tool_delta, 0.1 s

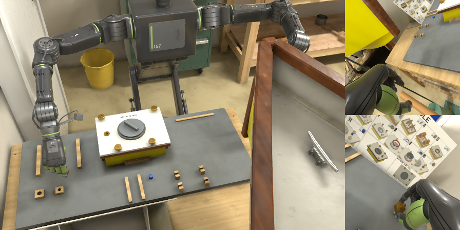R -378 989 719, 0 100 -1, 25 -1 -97, 9, tips 15 30 124, 17 64 126, 6 45 63, -10 43 56, -22 42 51. L 442 903 1039, 0 100 -1, 38 1 93, 22, tips 15 -21 124, 15 -73 125, 7 -43 74, -10 -40 66, -21 -39 60. Base. Camera 1095, 1 70 71, 100 -1 0

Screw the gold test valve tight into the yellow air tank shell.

R516489479501501466491t503520494i502478492m500500500r500500500l500500500 L500500500500500500499t500501500i500500500m500500500r500500499l500500500 B500500500
